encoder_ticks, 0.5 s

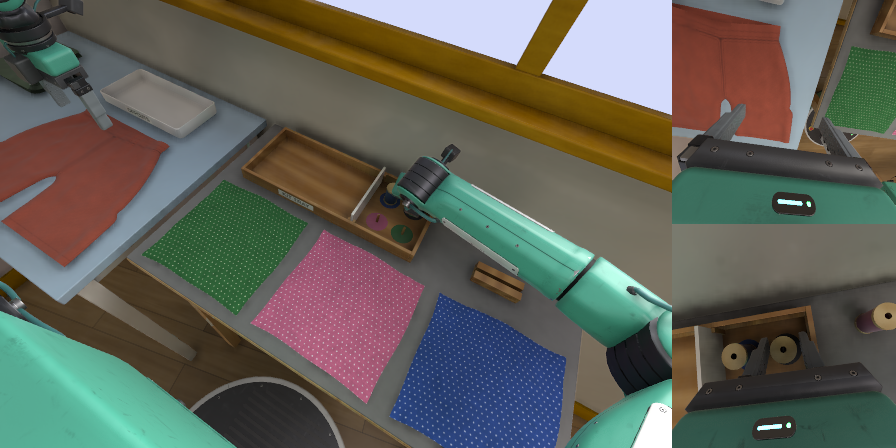R joints 90 23 -100 92 -123 70 -103, 713 -52 39, 54 1 -84, 1 -100 -1, 44. L joints -14 86 40 109 96 -116 19, 406 562 218, 0 0 -100, 0 -100 0, 110. Torso joints 521. Base. Camera 203 -83 609, 51 24 -83, 51 -86 6
3073,2311,913,3093,651,2841,875,44,1894,3032,2501,3293,3137,730,2265,110,521,0,0,2048

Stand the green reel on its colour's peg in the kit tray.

3119,2389,939,3125,725,2861,798,44,1894,3033,2501,3293,3138,731,2266,110,521,0,0,2048
